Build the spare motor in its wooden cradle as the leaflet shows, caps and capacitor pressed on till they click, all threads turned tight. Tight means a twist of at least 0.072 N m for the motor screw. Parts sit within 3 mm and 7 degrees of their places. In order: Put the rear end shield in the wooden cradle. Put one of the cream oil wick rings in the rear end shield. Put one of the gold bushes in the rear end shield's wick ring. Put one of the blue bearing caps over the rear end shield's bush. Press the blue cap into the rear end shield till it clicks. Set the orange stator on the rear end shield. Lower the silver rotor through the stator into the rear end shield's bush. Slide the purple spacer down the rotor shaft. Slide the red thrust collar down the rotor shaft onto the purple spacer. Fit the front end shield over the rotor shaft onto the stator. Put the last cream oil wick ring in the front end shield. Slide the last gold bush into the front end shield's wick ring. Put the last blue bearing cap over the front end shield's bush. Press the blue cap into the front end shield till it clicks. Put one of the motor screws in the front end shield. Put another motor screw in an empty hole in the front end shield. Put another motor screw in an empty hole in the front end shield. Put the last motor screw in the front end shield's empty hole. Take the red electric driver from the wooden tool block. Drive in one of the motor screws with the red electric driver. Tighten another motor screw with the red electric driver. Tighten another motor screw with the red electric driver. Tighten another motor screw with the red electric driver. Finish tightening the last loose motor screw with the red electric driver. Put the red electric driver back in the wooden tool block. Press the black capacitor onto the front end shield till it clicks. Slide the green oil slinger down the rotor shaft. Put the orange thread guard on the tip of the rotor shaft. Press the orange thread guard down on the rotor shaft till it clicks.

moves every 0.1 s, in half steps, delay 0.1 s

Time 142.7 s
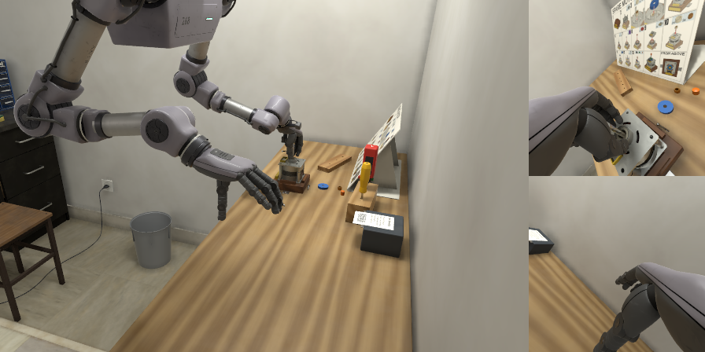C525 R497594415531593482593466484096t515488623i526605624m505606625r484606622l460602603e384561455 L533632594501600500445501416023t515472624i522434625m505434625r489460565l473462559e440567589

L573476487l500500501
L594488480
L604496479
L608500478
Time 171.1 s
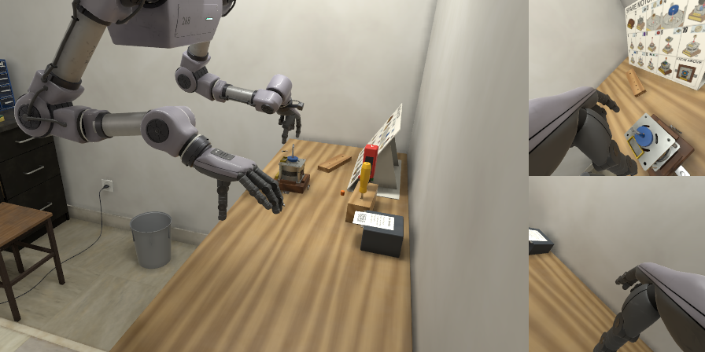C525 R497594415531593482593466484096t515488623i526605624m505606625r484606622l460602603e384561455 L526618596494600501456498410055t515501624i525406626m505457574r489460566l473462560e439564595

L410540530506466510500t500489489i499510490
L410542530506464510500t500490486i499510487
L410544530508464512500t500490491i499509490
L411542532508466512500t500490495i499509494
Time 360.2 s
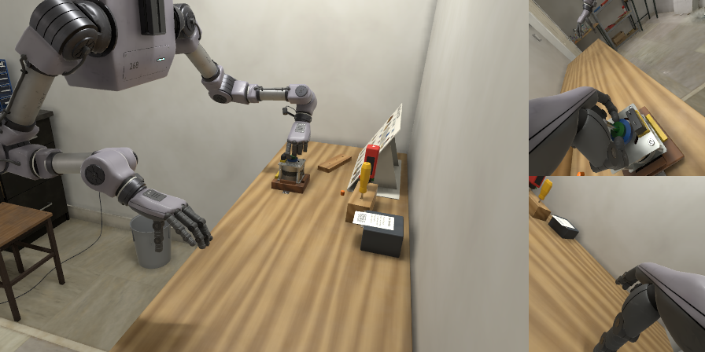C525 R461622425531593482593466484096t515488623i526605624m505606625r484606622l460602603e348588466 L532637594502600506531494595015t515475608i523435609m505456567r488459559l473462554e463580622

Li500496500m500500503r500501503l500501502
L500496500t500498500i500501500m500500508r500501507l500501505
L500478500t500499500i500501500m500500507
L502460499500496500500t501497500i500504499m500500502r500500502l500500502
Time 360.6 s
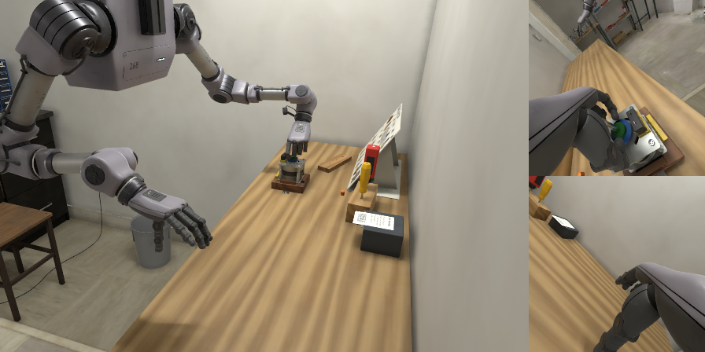C525 R461622425531593482593466484096t515488623i526605624m505606625r484606622l460602603e348588466 L532636594502600506531494595017t515476608i523433609m505457572r489460564l473463558e463579622

L510458496500480497500t500499500i500501500m500500501r500500501l500500501
L520470493500460494500
L531492486501446492500t500498500i500502500m500500499r500500499l500500499
L541510483499438490500t500500501i500499500m500500501r500499500l500500501
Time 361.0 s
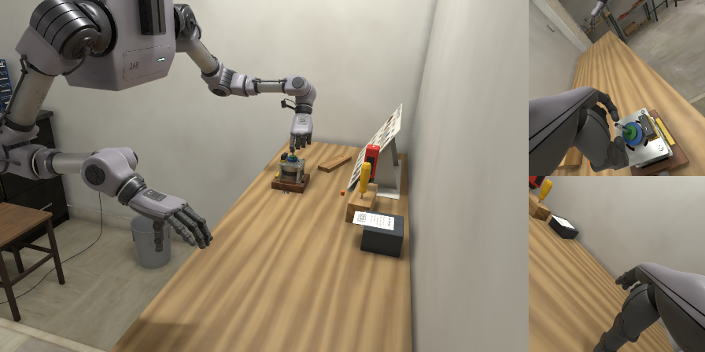C525 R461622425531593482593466484096t515488623i526605624m505606625r484606622l460602603e348588466 L535629593503600507513492599014t515475608i523434609m505457574r489460566l473463559e462574628

L545522479499436490500t500499500i500501500m500500501r500499500l500500501
L547524480499436490500t500499500i500499500m500500501r500500501l500500501
L545526479501436489500
L544526480501436489500
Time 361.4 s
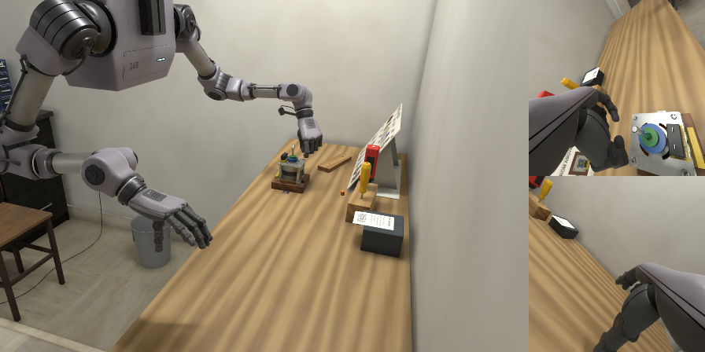C525 R461622425531593482593466484096t515488623i526605624m505606625r484606622l460602603e348588466 L544633589505599509469493595013t516474608i523435609m505457574r489460566l473463560e458578626

L545526479501434489500
L547526480501434489500
L544526480501436489500
L544526480501436489500
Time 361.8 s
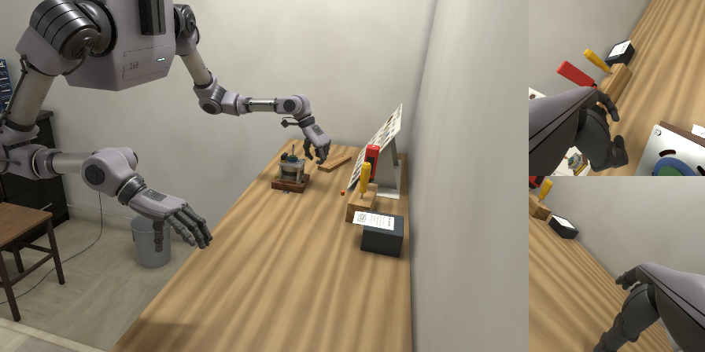C525 R461622425531593482593466484096t515488623i526605624m505606625r484606622l460602603e348588466 L553638585507599512430497571013t516473608i523434609m505457574r489460566l473463560e455588615

L545526479502434490500
L545526479502434490500
L547526480504436489500
L547526480504436489500
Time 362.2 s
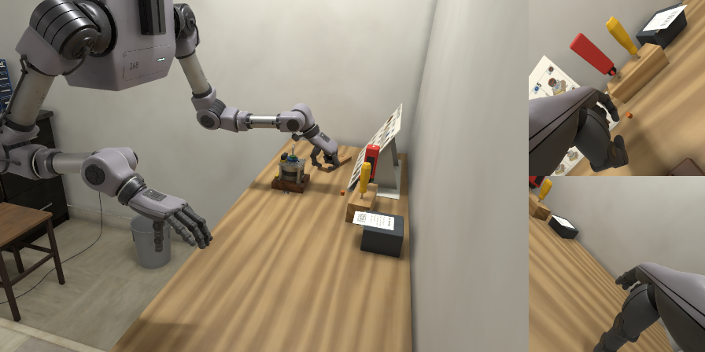C525 R461621425531593482593466484096t515488623i526605624m505606625r484606622l460602603e348588466 L562643582507599515406502533013t516473608i523434609m505457574r489460566l473463560e456597596

L545526479502434490500
L544524477502438490500
L539524481503444492500
L534522484503450492500
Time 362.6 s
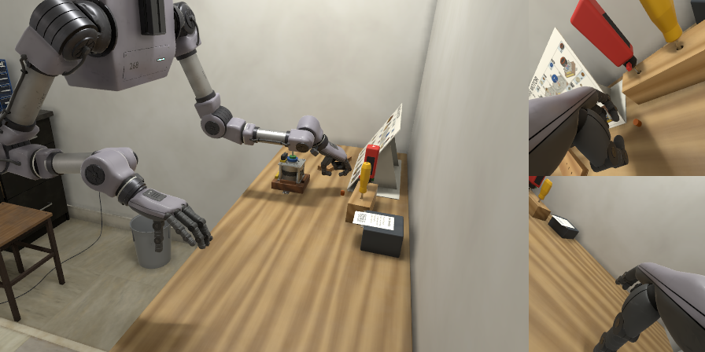C525 R461622425531593482593466484096t515488623i526605624m505606625r484606622l460602603e348588466 L572649578506598519402509485013t516473608i523434609m505457574r489460566l473463560e465599574

L525524486502456493500
L518522490502464496500
L509518495502474496500
L506514498502482496500
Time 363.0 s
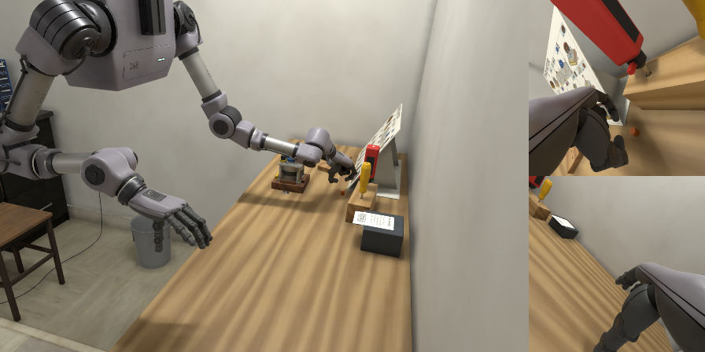C525 R461622425531593482593466484096t515488623i526605624m505606625r484606622l460602603e348588466 L576653576504598521409512461013t516473608i523434609m505457574r489460566l473463560e471596567

L502510499500490497500
hold
hold
hold
L503512500
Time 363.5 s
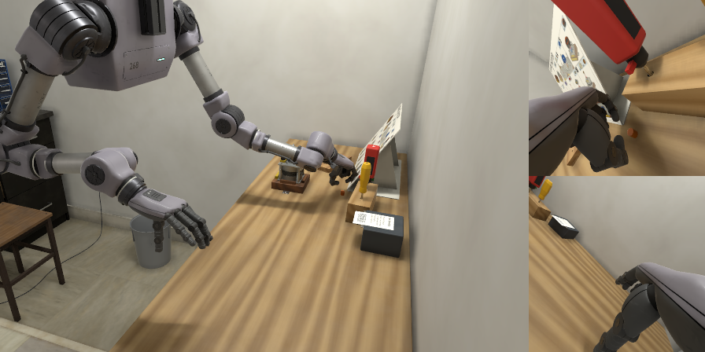C525 R461622425531593482593466484096t515488623i526605624m505606625r484606622l460602603e348588466 L577654576504598522411514456013t516473608i523434609m505457574r489460566l473463560e473595565

L510526502500500503500
L511534504
L510534505
L504532505
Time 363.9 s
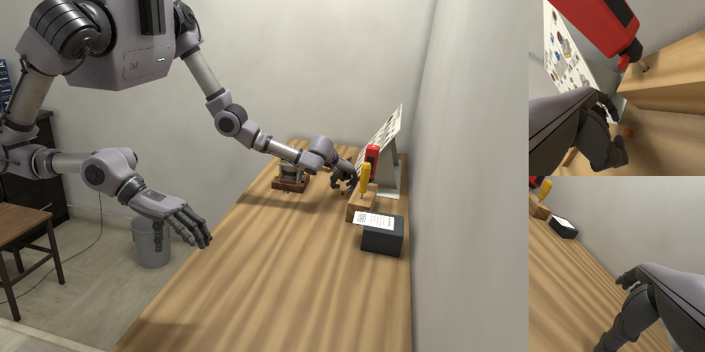C525 R461621425531593482593466484096t515488623i526605624m505606625r484606622l460602603e348588466 L578659576503598522411513456013t516473608i523434609m505457574r489460566l473463560e478592564

L501526504
L501520504
L501514504
L500508503
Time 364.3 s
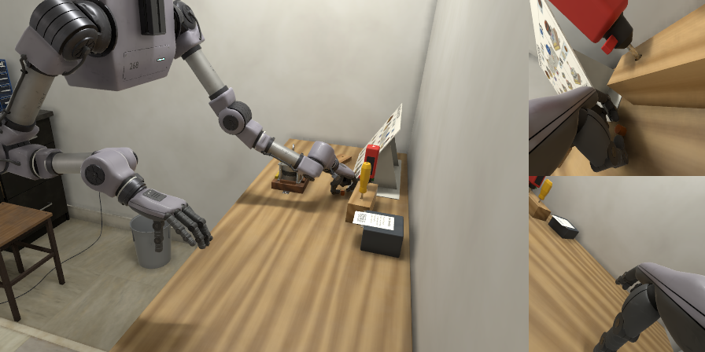C525 R461622425531593482593466484096t515488623i526605624m505606625r484606622l460602603e348588466 L579664577503598522411513456013t516473608i523434609m505457574r489460566l473463560e480591564

hold
hold
Lt500497500i500503500
Lt500493500i499506500
Lt500491500i500504500
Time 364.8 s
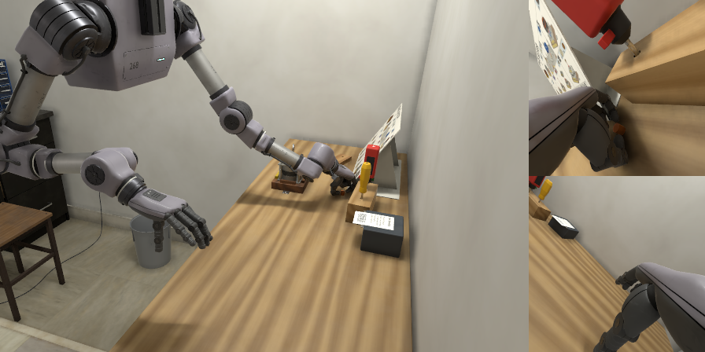C525 R461622425531593482593466484096t515488623i526605624m505606625r484606622l460602603e348588466 L579665577503598521411513456011t516472608i522436609m505457574r489460566l473463560e480591564

Lt500497500i500504500
Li500504500
Lt500503499i500502499r500500499
Lt501499498i500503498m500500497r500500497l500500498
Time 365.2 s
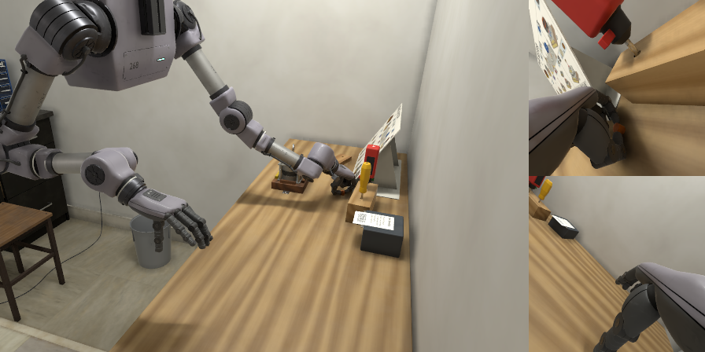C525 R461622425531593482593466484096t515488623i526605624m505606625r484606622l460602603e348588466 L579665577503598521411513456004t515468608i522441610m505457574r489460566l473463560e480591564

Lt501497498
Lt501495499i500504499m500500497r500500497l500500497
L500496500m500500497r500500497
L500490500t500496499m500500497l500500498
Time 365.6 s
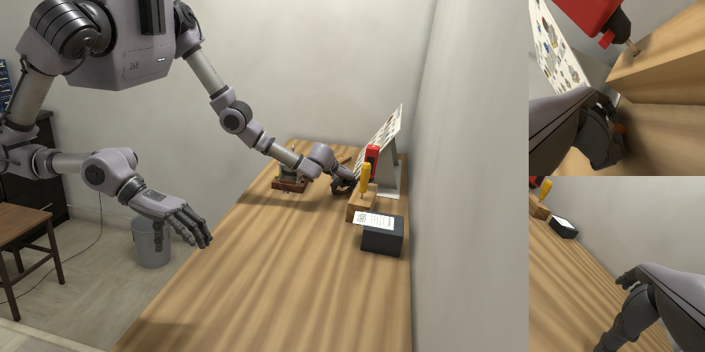C525 R461622425531593482593466484096t515488623i526605624m505606625r484606622l460602603e348588466 L579665577503598521411513456003t516467608i522442609m505457571r489460562l473463557e480591564

L500484500t500495499i500504499m500500497r500500497l500500498
L498474501i500505498m500500497l500500498
L498458501m500500497r500499497l500500498
L497436503
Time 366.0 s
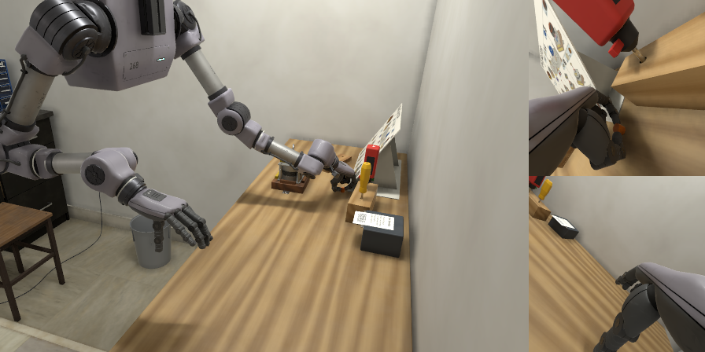C525 R461622425531593482593466484096t515488623i526605624m505606625r484606622l460602603e348588466 L578661577503598521411513456003t515467608i522442609m505457567r489460559l473463555e478592564

L494420502t501497499i500503499m500499497r500499498l500499498
L493404504m500499499r500499500l500499499
L491400505
L488398505t501496498l500499500
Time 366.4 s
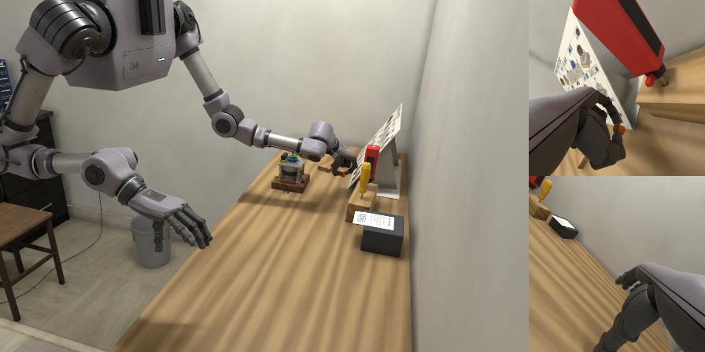C525 R461622425531593482593466484096t515488623i526605624m505606625r484606622l460602603e348588466 L577644578504598521411513456003t515467608i522442610m505456564r488458558l473462553e473595567

L487398506i499505498
L471406512t501495498m500500499r500500499l500499499
L447424525r500499498
L424450535498500501500m500500498l500499498
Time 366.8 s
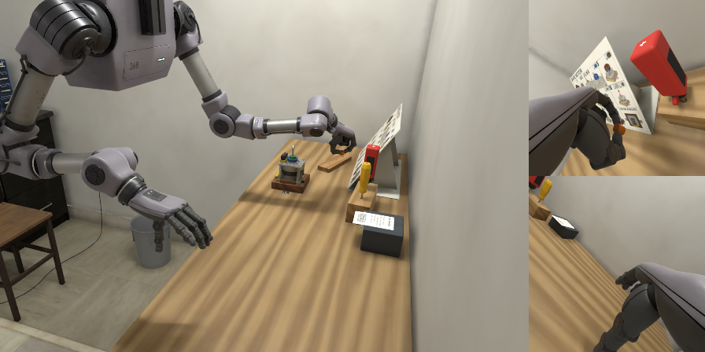C525 R461621425531593482593466484096t515488623i526605624m505606625r484606622l460602603e348588466 L571622581504598521411513456003t515467608i522442610m505456564r488458557l472461552e469597571

L411480541i500505497
L405496543500500500500
L406502545
L409502542
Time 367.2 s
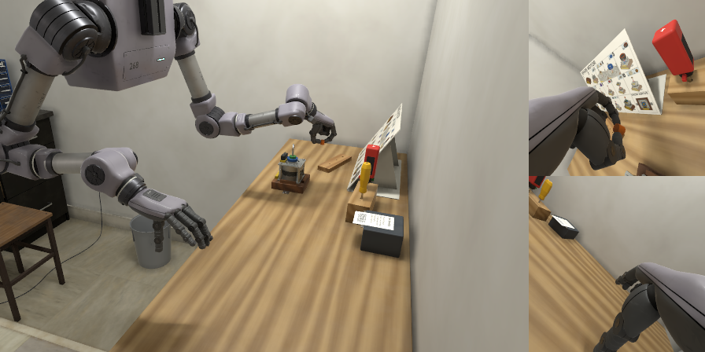C525 R461622425531593482593466484096t515488623i526605624m505606625r484606622l460602603e348588466 L554619588504598521411513456003t515467608i522443609m505456563r488457556l472460551e457601581

L420500539
L431500531
L443502526t502496498i500504498
L455502521t502498499i500502499m500500501r500501501l500500501
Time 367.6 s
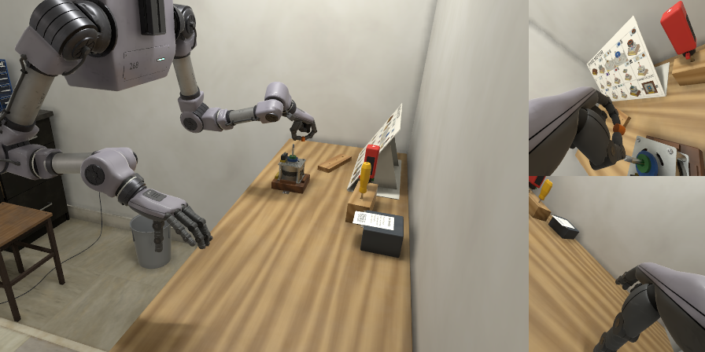C525 R461622425531593482593466484096t515488623i526605624m505606625r484606622l460602603e348588466 L537619596504598521411513456003t515467608i522443609m505456563r488457556l472460551e439600598

L466500516m500500503r500501502l500501502
L478500509t501497499m500500504r500501503l500501503
L490500504r500501503
hold
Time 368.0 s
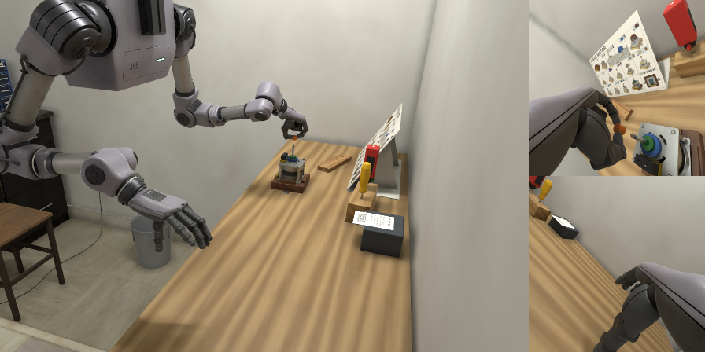C525 R461622425531593482593466484096t515488623i526605624m505606625r484606622l460602603e348588466 L532619598504598521411513456004t516468608i522442609m505456566r488458558l472461553e434598603

hold
L499506496500500503500
L496512493498500504500
L496514490m500501501l500501501
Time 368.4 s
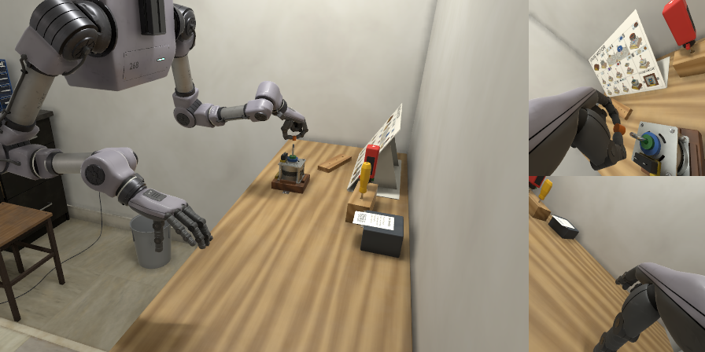C525 R461622425531593482593466484096t515488623i526605624m505606625r484606622l460602603e348588466 L532620597502598520411511456004t516468608i522442609m505456567r488459560l473461554e434598601

L498510491497500503500
L499508496
L500508497
L500508500
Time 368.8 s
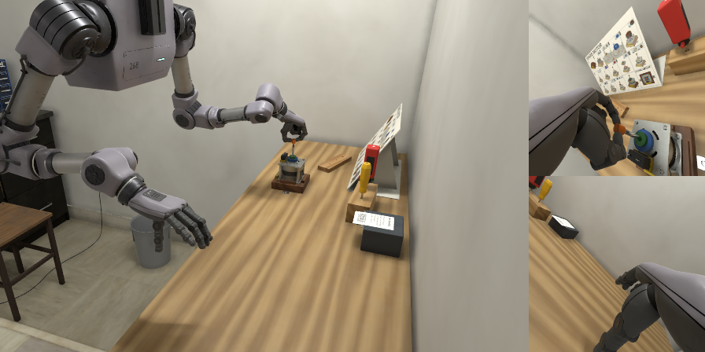C525 R461622425531593482593466484096t515488623i526605624m505606625r484606622l460602603e348588466 L531622596501598519411510456003t516468608i522442609m505457568r488459560l473462555e434599600

L500508500
L500508500
L500508500
L500510500
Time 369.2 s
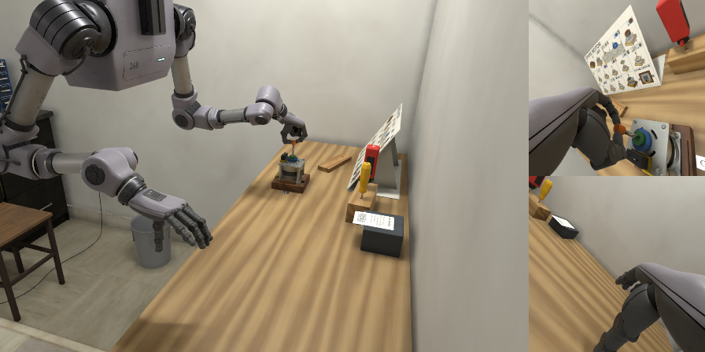C525 R461622425531593482593466484096t515488623i526605624m505606625r484606622l460602603e348588466 L531624596501598519411510456003t516468608i522442609m505457568r488459560l473462555e433599599

L498510501
hold
L500504500
hold
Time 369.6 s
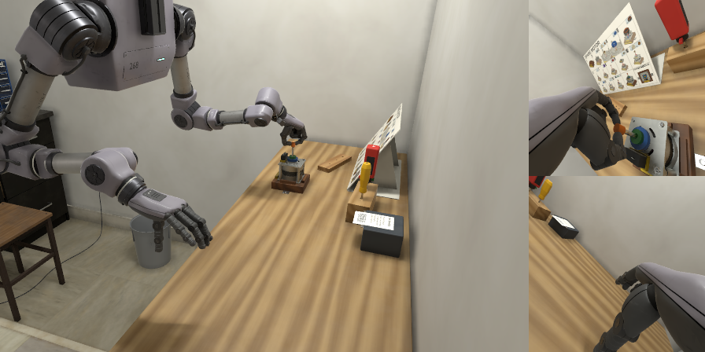C525 R461622425531593482593466484096t515488623i526605624m505606625r484606622l460602603e348588466 L531625596501598519411510456003t516468608i522442609m505457568r488459560l473462555e432599599

hold
hold
L500500500500502500500t500498499i500502499
Lt500499500i500501500
Lt500501500i500499500
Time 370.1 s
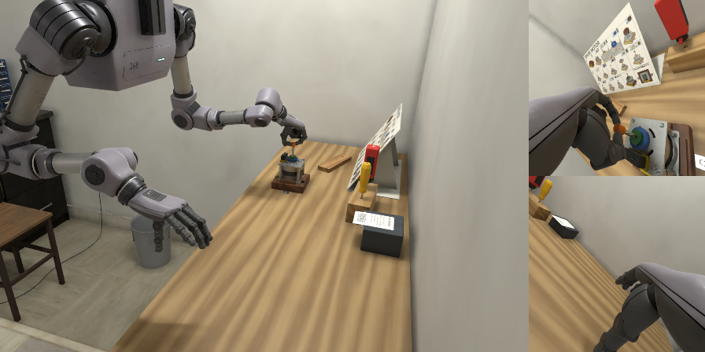C525 R461622425531593482593466484096t515488623i526605624m505606625r484606622l460602603e348588466 L531625596501598519411510456003t516468608i522442609m505457568r488459560l473462555e432599599

hold
L498494501t500501500i500499500
L500488500498498501500t500501500i500499500
L502484496490498501500t500503500i500498500
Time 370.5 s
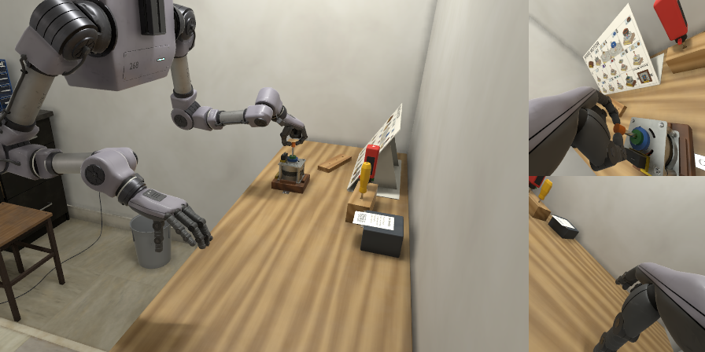C525 R461622425531593482593466484096t515488623i526605624m505606625r484606622l460602603e348588466 L531625596501598519411510456005t515469608i522441610m505457568r488459560l473462555e432599600

L506482492479500500500t500502500
L505486493474500501500t500501500i500497500m500500503r500501502l500500502
L503490495474500501500t500499500i500498500m500500504r500501504l500501503
L502496496483500502500m500500505r500501505l500501504
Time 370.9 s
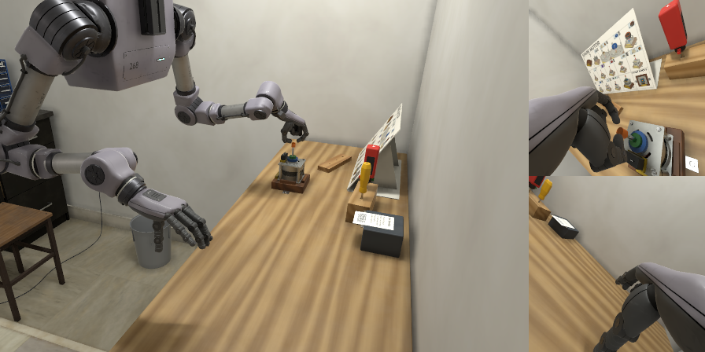C525 R461622425531593482593466484096t515488623i526605624m505606625r484606622l460602603e348588466 L532622595501600507411504455008t515471608i522439610m505457568r489459560l473462555e435596607

hold
Lm500500502r500500502
Lm500500501r500500501
Lt500498500i500502500m500500501r500500501
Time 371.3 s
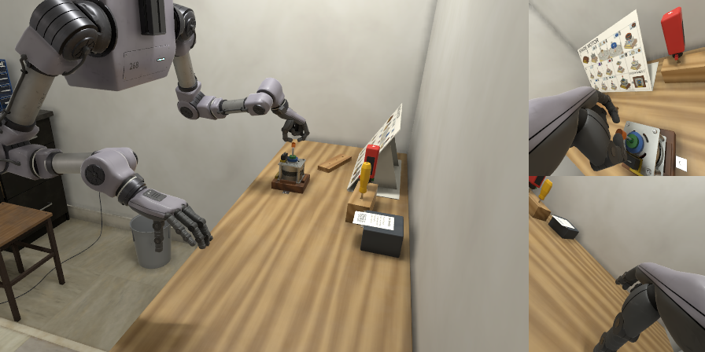C525 R461622425531593482593466484096t515488623i526605624m505606625r484606622l460602603e348588466 L532621594500600500411500455008t515470608i522437610m505457573r489460565l473463559e436593612

Lt500495500i499505500
hold
Li499505500
Lt500497500i499505500
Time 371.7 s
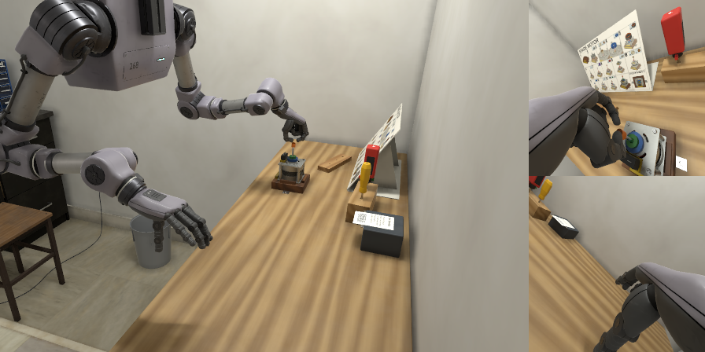C525 R461622425531593482593466484096t515488623i526605624m505606625r484606622l460602603e348588466 L532621594500600500411500455001t515466608i522442610m505457574r489460566l473463559e436593612

Li499505500
Lt500497500i499505500
Lt500496500i500504500
Lt500496500
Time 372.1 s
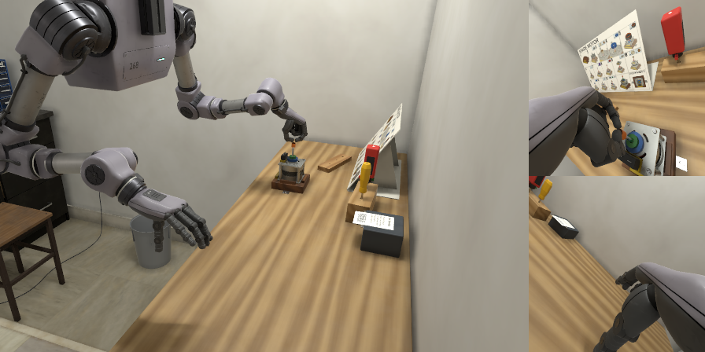C525 R461622425531593482593466484096t515488623i526605624m505606625r484606622l460602603e348588466 L532621594500600500411500455000t515463609i521448610m505457574r489460566l473463559e436593612

Lt500496500
Lt500500499i500502499
Lt501491494i499510493m500500499r500500499l500500499
Lt501494497i499507496m500500497r500500497l500500497
L500504500t501498499i500502499
L500508500m500500497r500500497l500500498
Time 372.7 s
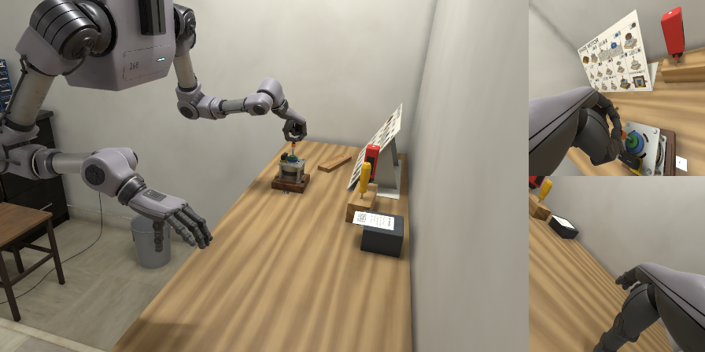C525 R461622425531593482593466484096t515488623i526605624m505606625r484606622l460602603e348588466 L532621594500600500411500455000t515460608i521451609m505457572r489460564l473463557e436593612

L500512500m500500497r500500497l500499498
L500512500m500500497
L499514498r500499498
L497518500t503485492i499514490r500499500
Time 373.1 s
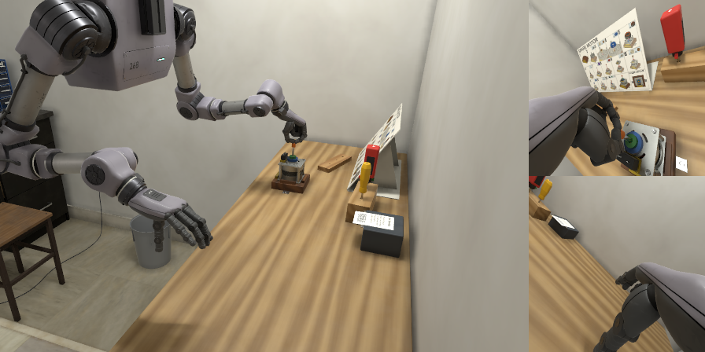C525 R461622425531593482593466484096t515488623i526605624m505606625r484606622l460602603e348588466 L533623594501600500411501455000t515460607i521451609m505457568r489460561l473462555e435594611

L497520500t505473482i498523479r500499499
L496524501t508467474i498528470m500499498r500499498l500499498
L496526498i498526472m500500497
L498524501t505497502i500499502m500500497r500499498
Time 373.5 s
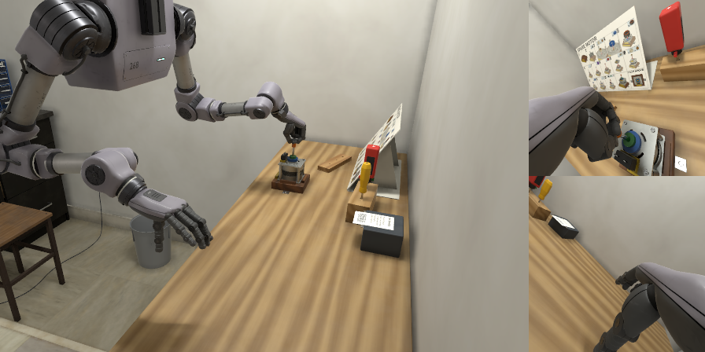C525 R461622425531593482593466484096t515488623i526605624m505606625r484606622l460602603e348588466 L532626594500600500411500455000t512445597i520467596m505456566r488458559l473461553e434595610

L500520503t503513511i501484514m500501501r500500501l500500501
L498526501t503512511m500501504r500501504l500501504
L496532501m500500506r500502506l500501505
L497502500500500500500m500500506r500501505l500501504
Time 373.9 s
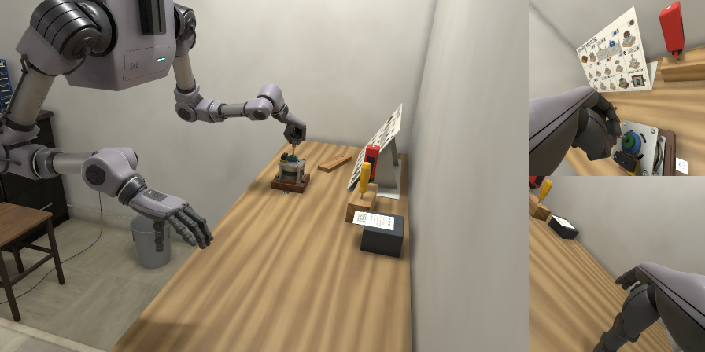C525 R461622425531593482593466484096t515488623i526605624m505606625r484606622l460602603e348588466 L533625594502600501411502455000t512447599i520461603m505457568r489459561l473462555e434595609

L496502501500500503500
Li501490506m500500504r500500502l500500502
Lt502510506i501491504l500500501
hold
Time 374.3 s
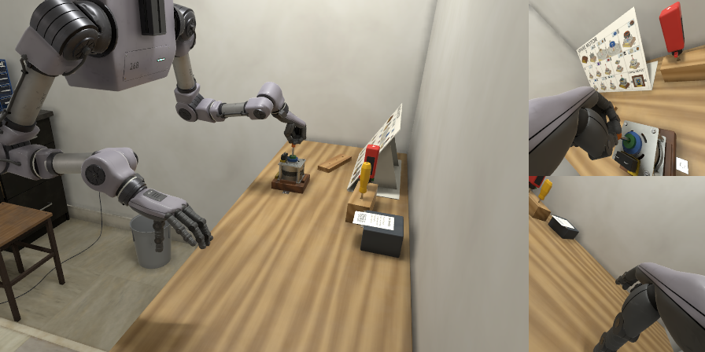C525 R461622425531593482593466484096t515488623i526605624m505606625r484606622l460602603e348589466 L533625594501600501411501455000t512448602i521457606m505457573r489460566l473462559e434595610

Li501491504
L496504501
L496496501498498501500i501492504
L496488501
L498478501498500501500i500493504
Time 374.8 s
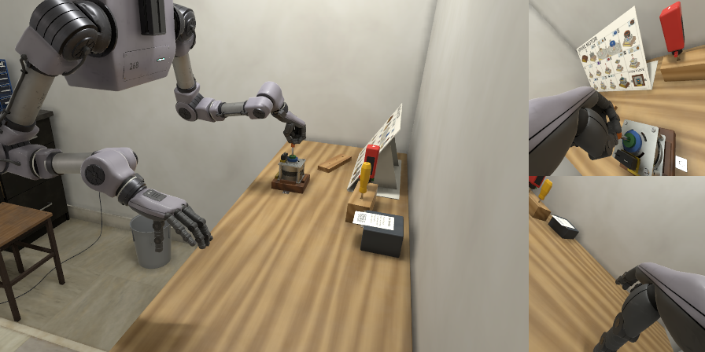C525 R461622425531593482593466484096t515488623i526605624m505606625r484606622l460602603e348588466 L532624594500600500411500454000t512448603i521456606m505457573r489460566l473462559e435594611

L500472500t502509506
L500480500t503509506i500494504
hold
hold
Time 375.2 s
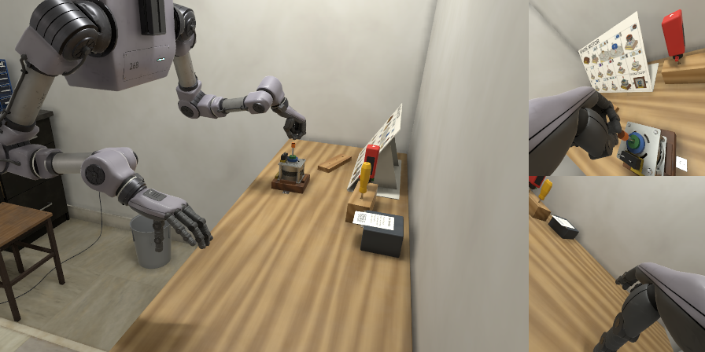C525 R461621425531593482593466484096t515488623i526605624m505606625r484606622l460602603e348588466 L532620594500600500411500455000t513448603i521456606m505457573r489460566l473462559e436592613

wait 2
Lt502509505i500493503
Lt502510505
hold
Lt501510505i501492504
Lt501511505
Lt500511504i501491504
hold
Lt500511504i501490504
Lt500510504
Lt500507503i500495502
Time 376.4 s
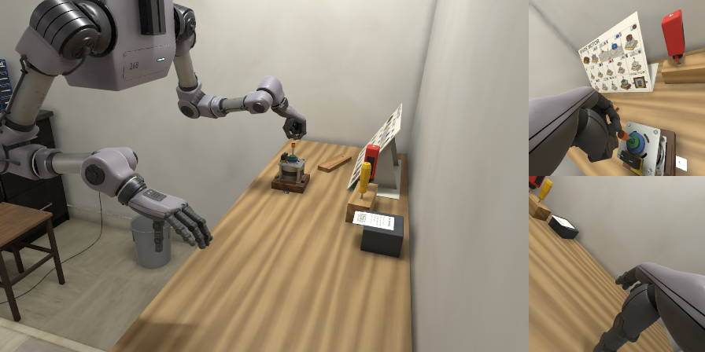C525 R461622425531593482593466484096t515488623i526605624m505606625r484606622l460602603e348588466 L532620594500600500411500455000t511454605i521451609m505457574r489460566l473462559e436592613

Lt501501500i500500499m500500498r500500498l500500499
L500492500t501500500i500500499
L500480500t501509502i501491501m500500499r500500499
L500462500t501520503i502480501m500500501r500500502l500500501
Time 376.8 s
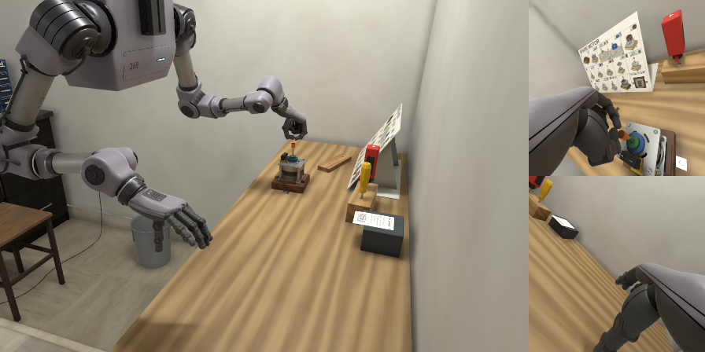C525 R461622425531593482593466484096t515488623i526605624m505606625r484606622l460602603e348588466 L532619594500600500411500455000t512459606i521448609m505457573r489460564l473462558e436592614

L499448498t501522502i502479500m500500502
L489440494t501515501
L473442484t501506499i500495500
L459450475t501501499
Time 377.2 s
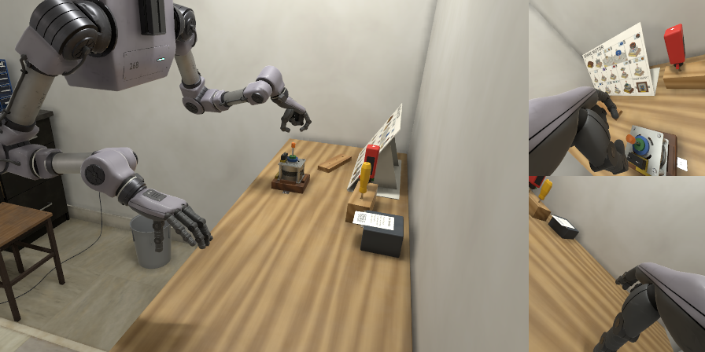C525 R461622425531593482593466484096t515488623i526605624m505606625r484606622l460602603e348588466 L531610593500600500411500455024t513480609i523426610m505457574r489460566l473462559e440589618

L452460470t501500499
L456468472
L460474476t501499500i500501499
L469480482
